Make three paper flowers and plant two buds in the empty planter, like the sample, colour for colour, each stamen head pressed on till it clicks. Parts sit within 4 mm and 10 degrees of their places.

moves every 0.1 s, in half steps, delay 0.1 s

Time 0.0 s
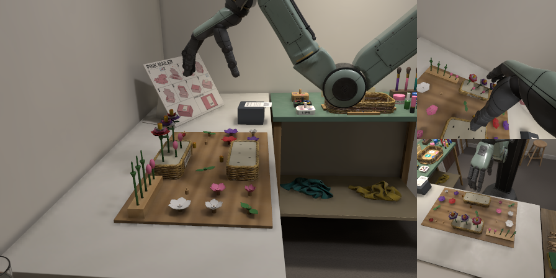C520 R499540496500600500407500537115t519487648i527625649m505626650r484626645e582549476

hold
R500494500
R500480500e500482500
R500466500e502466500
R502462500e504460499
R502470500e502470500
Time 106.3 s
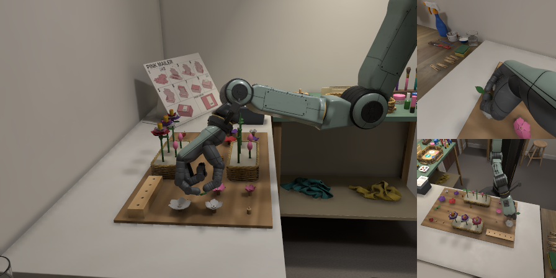C520 R491602437516585450401514492000t522544629i525568632m508553581r487550571e597565482

R499510442486466505500t500504499i501495497m500500499
R497512443487466506500
R500516444487468506500
R499522447487468506500
R499528457487470506500
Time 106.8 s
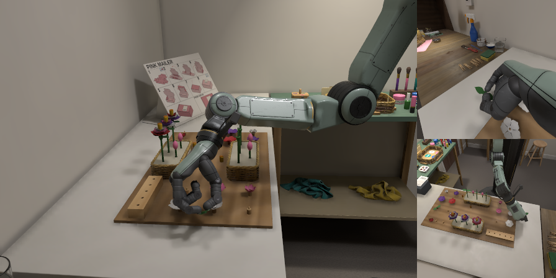C520 R492606421528580447409505460000t522543630i525567632m508553580r487550571e587560480

R498536470489472505500
R499530484492480503500
R499514496496492501500
hold
hold
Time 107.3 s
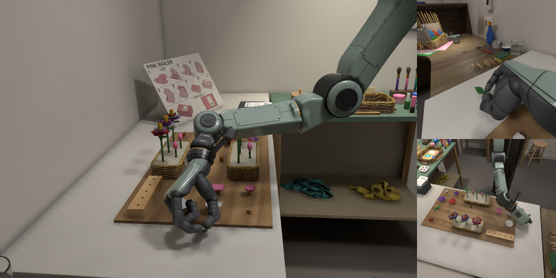C520 R492612416534578447416500446000t522543630i525567632m508553580r487550571e580556479

hold
R500500500
hold
hold
R502510499
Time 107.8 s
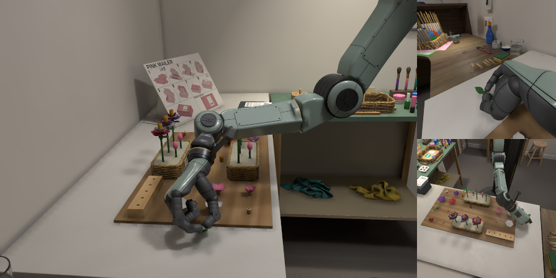C520 R492612416534578447416500446000t522543630i525567632m508553580r487550571e580556479

R503520500
R501522502
R498518501
R500514500
R500512500
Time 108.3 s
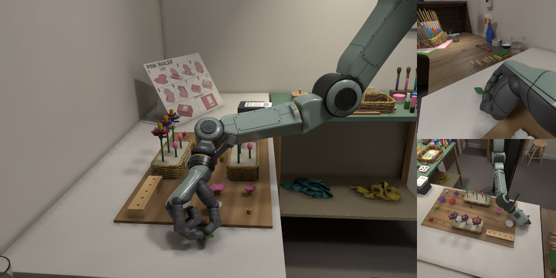C520 R492617416534577447416500446000t522543630i525567631m508553580r487550571e579555479

R500512500
R500512500
R500508500
R500502500501500502500t501504498i500497498m500500501
R500496500513500508500r500500501
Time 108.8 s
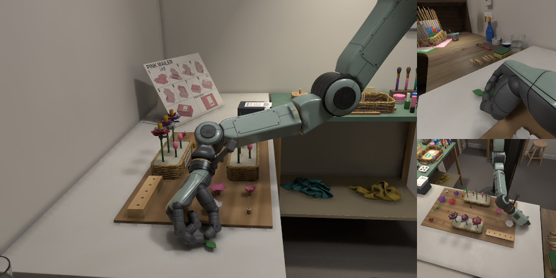C520 R492619416533578447416500446000t522544630i525566631m508553580r487550571e578555478

R500488500525500514500m500500502
R500482500530500518500
R501484502531500520500
R500486500532500521500
R500488500531500520500m500500499
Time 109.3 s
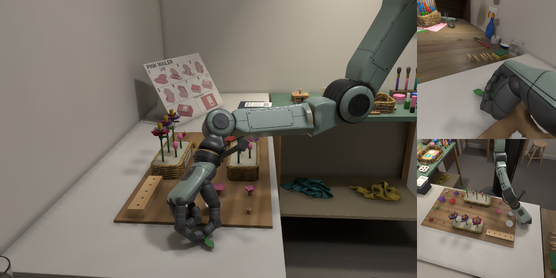C520 R491616418518594471415500447000t522544629i525566631m508553582r487550572e587560475

R500488500531500520500r500501499
R500486500531500520500
R500488500531500520500
R500490500533498519500
R500490500533498519500
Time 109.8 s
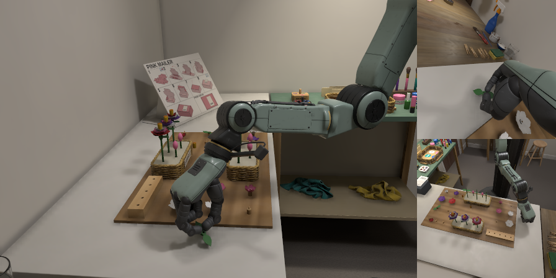C520 R490613419500600500416500447000t522544629i525566631m508553581r487551571e593562471

R502490499531500520500
R502492499531500520500t502504498
R502492499532500521500
R502492499531500520500
R499494498533500519500t501503498i500498499r500499501
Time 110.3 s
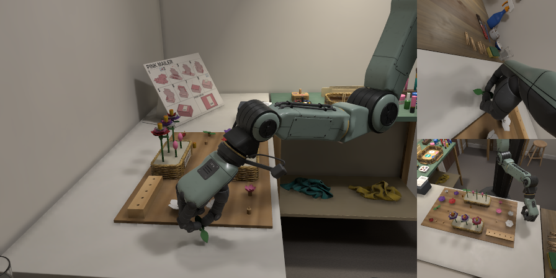C520 R490610420481594529415500447000t522544629i525566631m508553581r487551571e598563466

R499496498533500519500t501504498m500500501
R500496500531500520500t501503498
R500498500532500521500
R500500500532500521500
R500502500531500520500r500500501
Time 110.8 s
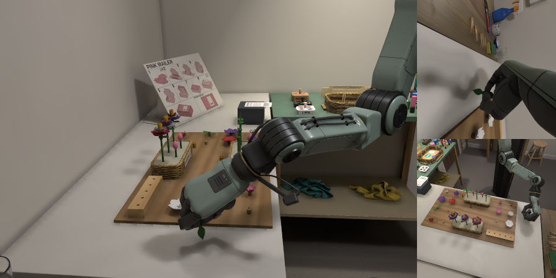C520 R489609421465576556415500447000t523544629i525566631m508553581r487550572e601563461

R500502500531500520500
R500502500531498520500
R501504502531500520500
R500504503531500520500
R498504501529500517500
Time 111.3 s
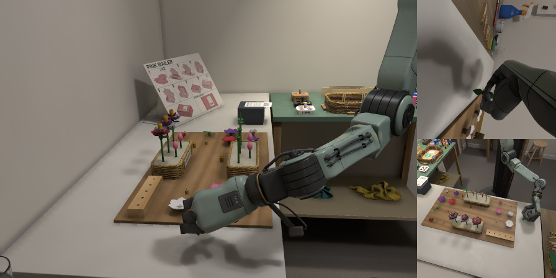C520 R488608422453548574415500447000t523544629i525566631m508553582r487550573e601562456

R500502500517500510500
hold
hold
hold
hold
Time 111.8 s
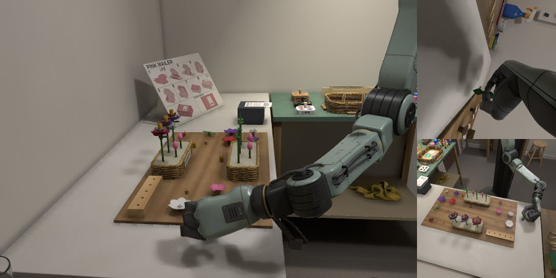C520 R488608423451541577415500447000t523544629i525566631m508553582r487550573e601561454

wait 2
R501504502
R501510502
R500510500
R500508497
R503504493
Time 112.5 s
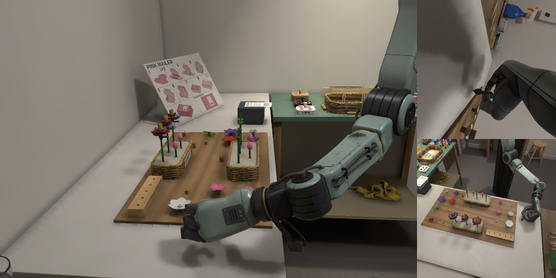C520 R488610423451541577415500447000t523544629i525566631m508553582r487550573e600561454

R505504494
hold
R502502499
hold
R500500500
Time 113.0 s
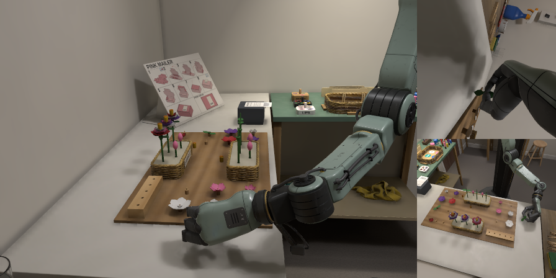C520 R489611421451541577415500447000t523544629i525567631m508553582r487550573e600560453

hold
hold
Rt500502499i500499500
Rt501500500i500499500
Rt500499500i500501500
hold
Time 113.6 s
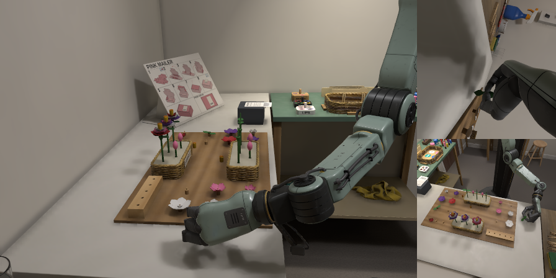C520 R489611421451541577415500447000t523544629i525567631m508553582r487550573e600560453

Rt500498500i500502500
Rt499496500i499505500m500500503r500499503
Ri499505500m500499504r500499505
Rm499500506r500499505
Rm499499504
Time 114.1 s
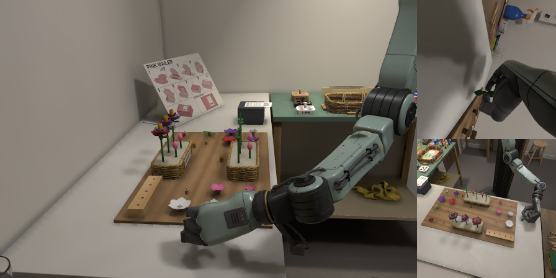C520 R489611421451541577415500447003t522540629i524572631m508552586r487548577e600560453

Rm500500503r500500502
R500500497m500500502
R504502492498500497500
R508502490495500496500
R509502489495500496500
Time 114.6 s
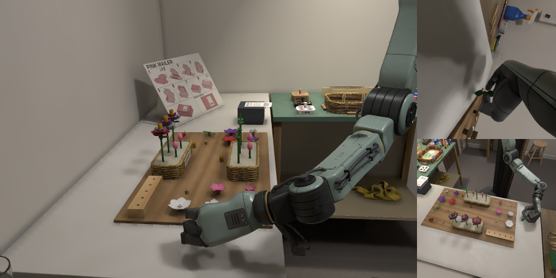C520 R489611420452543576415500447003t522540629i524573631m508552589r487548579e601560453

R509504489495500496500
R506504488493500497500
R505506489492500496500
R506508491492500496500
R506508491492500496500
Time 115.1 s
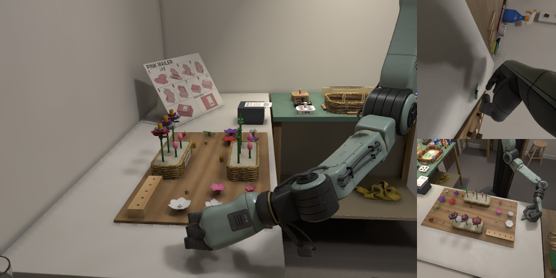C520 R491613417454549574415500447003t522540629i524573631m508552589r487548579e601560453

R505510494492500496500
R504510492491500494500
R506508491490500492500
R508504487490500492500
R511502485492500496500
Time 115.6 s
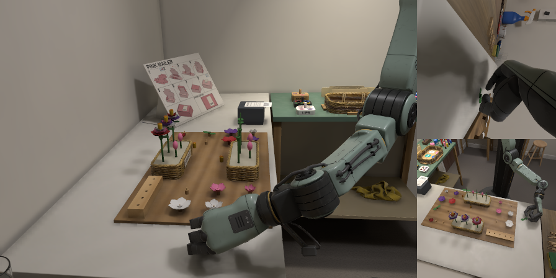C520 R493616414457558569415500447003t522540629i524573631m508552589r487548579e601561453

R511494485488500494500
R508482490478500486500
R502476496472500481500
R502476499469500480500
R498480504470500482500
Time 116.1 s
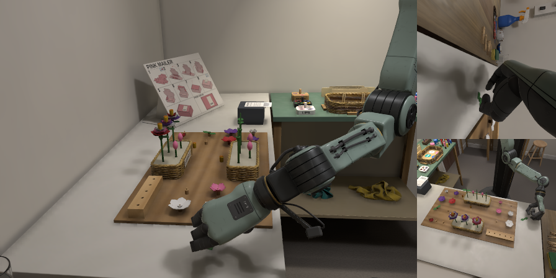C520 R495612411465576555416500446003t522540629i524573631m508552589r487548579e602562457

R494490509470500482500
R490500514469500480500
R490502517469500480500
R488502518472500481500
R488502518472500481500
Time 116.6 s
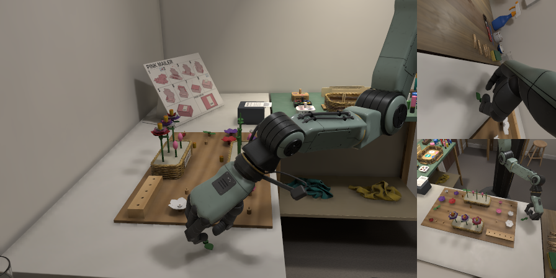C520 R494612413481593531416500446003t522540629i524573631m508552589r487548579e599563463

R490502517470500482500
R490504517469502480500
R490504517470502482500
R490504517474500484500
R494504512482500488500
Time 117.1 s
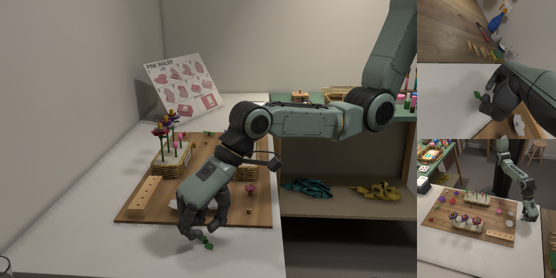C520 R492614417498600504416500446003t522540629i524573631m508552589r487548579e595562469

R496500505491500494500
hold
hold
R502500499
hold
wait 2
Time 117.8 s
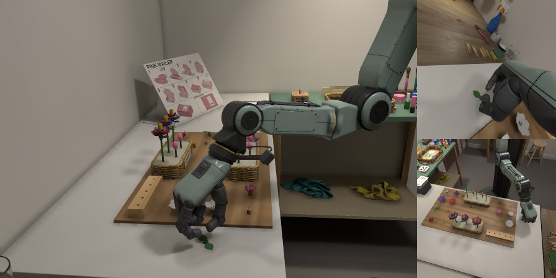C520 R491614417500600500416500446003t522540629i524573631m508552589r487548579e594562470

R502500506500514500500
R504500509501528502500
R505500507501520502500
hold
hold
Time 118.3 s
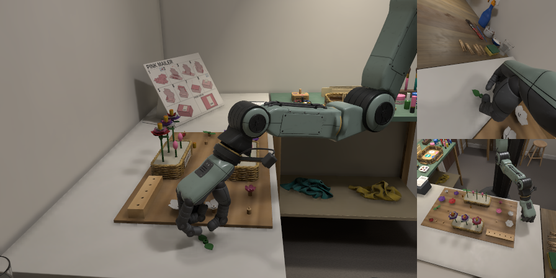C520 R492614418500600500409500458003t522540629i524573631m508552589r487548579e596563470

R498500501500500500500
hold
hold
hold
R500514500
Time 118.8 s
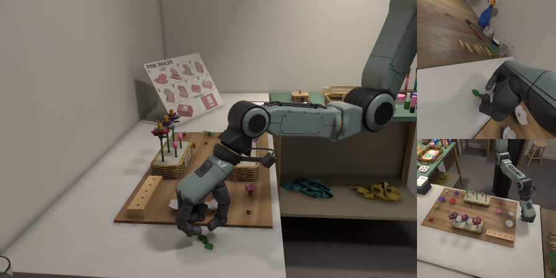C520 R492614418500600500409500458003t522540629i524573631m508552589r487548579e596563470

R498528501500502500500
R498530501
R500522500
R502510499
hold
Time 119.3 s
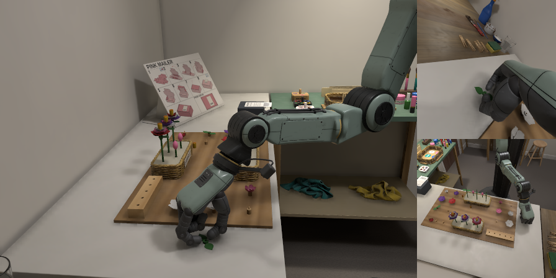C520 R492620419500600500409500459003t522540629i524573631m508552589r487548579e596563470

hold
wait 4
Rt500504500i500496500
Rt500505500i501494500
Rt500505500
Rt500504500i501494500
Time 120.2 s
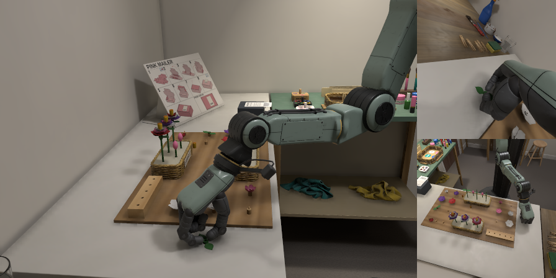C520 R492620418500600500409500459000t522544629i525568631m508552589r487548579e596563470

Rt500499499i500499499
Rt501501498i501497498m500500499r500500499
Rt501502497m500500496r500500496
Rt501504498i501496498
R500496500m500500496r500500496
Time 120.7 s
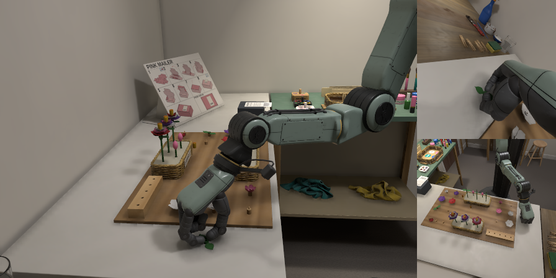C520 R492620418500600500409500459000t522543628i525567631m508552586r487548576e596563470

R500488500m500500496r500500497
R501478504t500503499m500500496r500501497
R502472510500502500500
R508462529500506500500m500501498r500501498
R514450554500512500500
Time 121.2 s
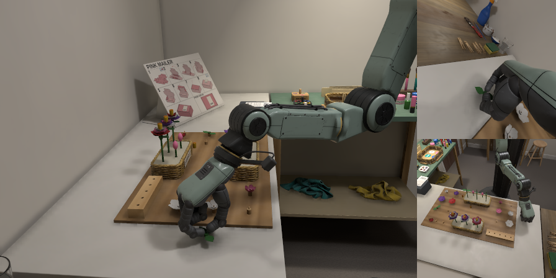C520 R493613421499600500408499461000t522543629i525567631m508552581r487549572e598564471

R521444576499514498500
R524442586500514497500
R524446593502516499500
R524450593502516499500
R525452595502516499500
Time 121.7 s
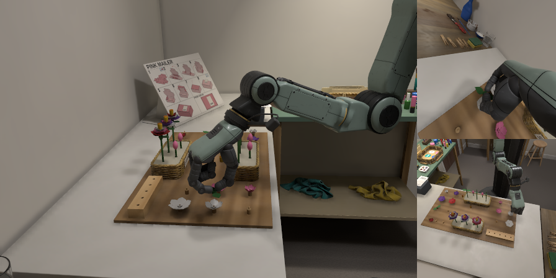C520 R499598445499600499403499474000t522543629i525567631m508553580r487550571e606568479

R525452595502516499500
R526454596500514497500
R525456598500514497500
R526458599502516499500
R526460599502516499500
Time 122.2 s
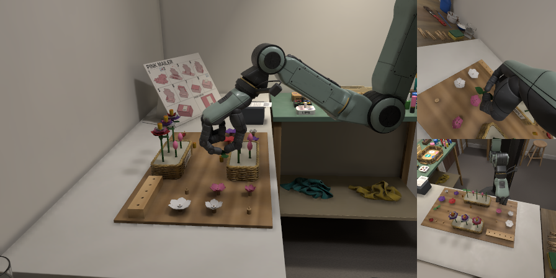C520 R506585471499600499401499489000t522543629i525567631m508553580r487550571e611570485

R526460599502516499500
R526462599503516498500
R527464601503516498500
R527466601502516499500
R526472599502514499500
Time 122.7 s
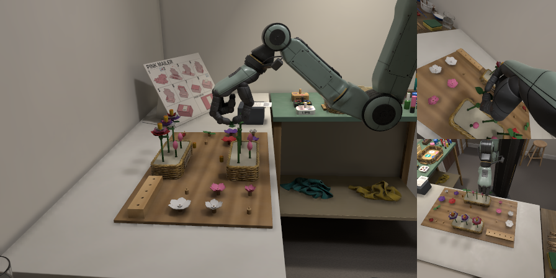C520 R513575498499600499400499504000t522543629i525567631m508553580r487550571e612570491

R525480595502514499500
R521490578502512499500
R514504554502508499500
R506510530502506499500
hold
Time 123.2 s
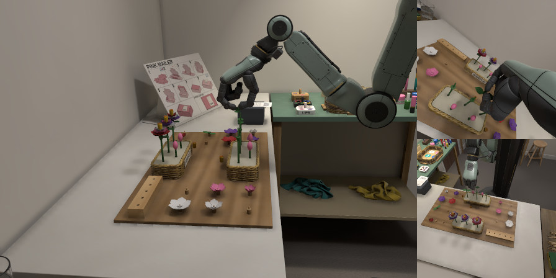C520 R518573516500600500401500513000t522543629i525567631m508553580r487550571e612570495

hold
hold
hold
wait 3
R500502497
R501502494
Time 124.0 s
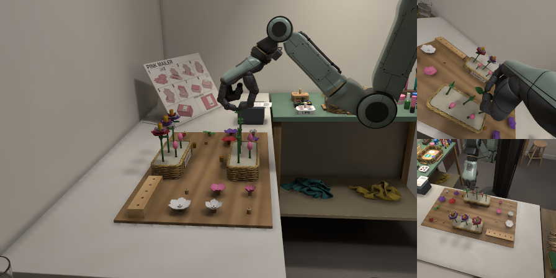C520 R518574516500600500401500513000t522543629i525567631m508553580r487550571e612570495

R501500494
hold
hold
hold
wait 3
R505512489
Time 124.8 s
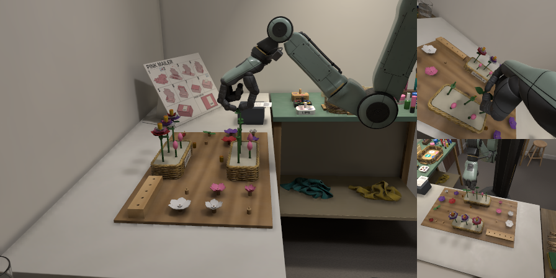C520 R518574515500600500401500513000t522543629i525567631m508553580r487550571e613570494

R508522480
R507524485t502504499i500497499
R503520493
R500520497
R500518500
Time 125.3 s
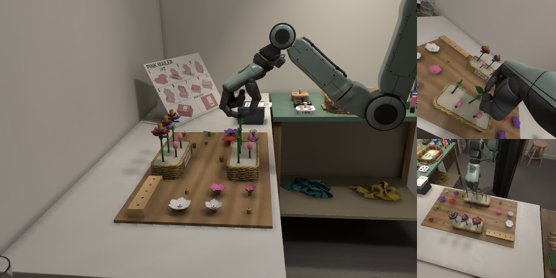C520 R519579512500600500401500514000t523543629i525567632m508553580r487550571e618571492

R500518503
R498522504
R498524504
R498522504
R500512503t499503498i500496498
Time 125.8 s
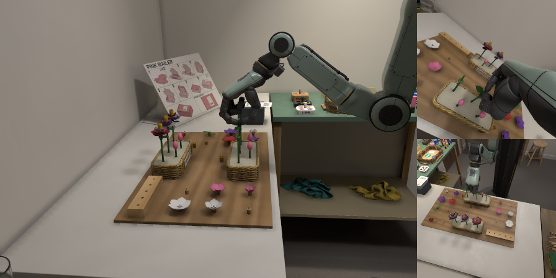C520 R519585513500600500401500513000t524544629i525567632m508553580r487550571e620571491

R501504502
hold
hold
hold
hold
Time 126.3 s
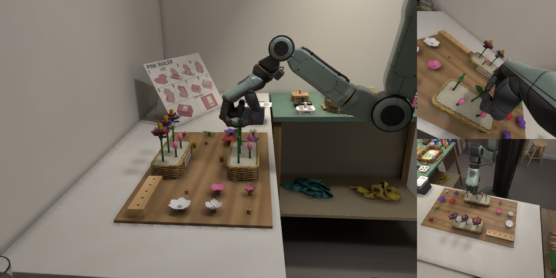C520 R519586513500600500401500513000t522544629i524567631m508553580r487550571e621571491

hold
R500500500500488500500
R500500500500478500500
R498500501498476501500
R498498501498478501500
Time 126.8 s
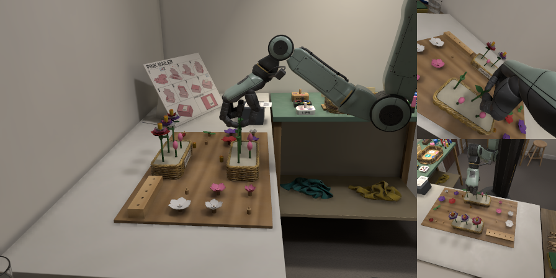C520 R519586513500600500400500503000t522544629i524567631m508553580r487550571e620571492

R500498500500486500500
R500500500
hold
hold
Rt500502499
Rt500501500i500499500
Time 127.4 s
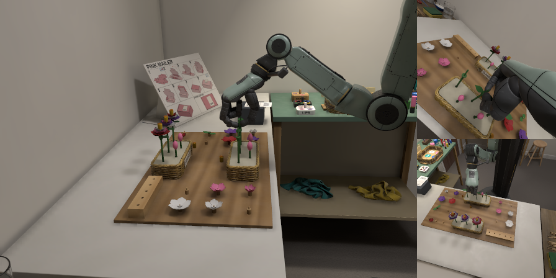C520 R519586514500600500400500494000t522544629i524567631m508553580r487550571e619571493

Rt500499500i500501500
hold
Rt500498500i500502500
Rt500496500i499505500m500500503r500499503
Rt500494500i499507499r500499506
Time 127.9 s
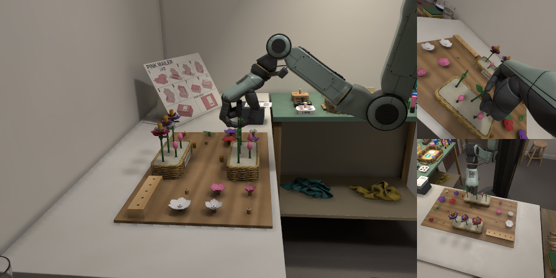C520 R519586514500600500400500494000t522542629i524568632m508553580r487550572e619571493

Rt500496500r500499506
Rm500500503r500500505
hold
R500498500m500500503
R500484500m500500503
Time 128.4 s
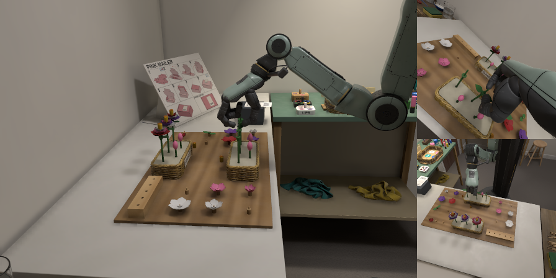C520 R519586514500600500400500494007t522538629i524575631m508553585r487549579e619571493

R500466500
R500454503500506500500t500501500m500500503
R497454510499516498500r500500501
R493464525499524498500
R489478540500532500500m500500501
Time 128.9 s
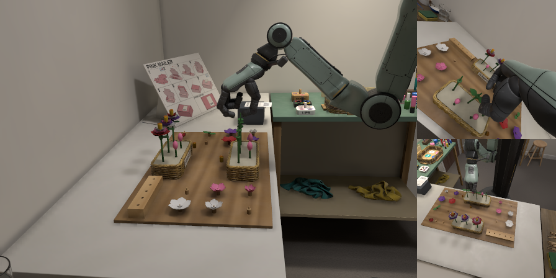C520 R518576515500600500400500503006t522538629i524575631m508553589r487549580e613570495

R486490546500536500500
R485500548500534500500
R486506549502534499500
R486510549502536499500
R486512549501536502500
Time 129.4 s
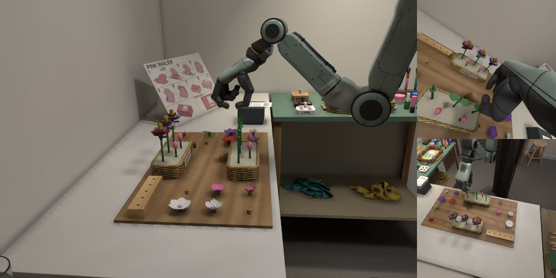C520 R515575528500600499406501535006t522538629i524575631m508553590r487549580e608568497

R486514549501534502500
R485516548502534499500
R485518548502536499500
R485518548503536500500
R486518546503534500500
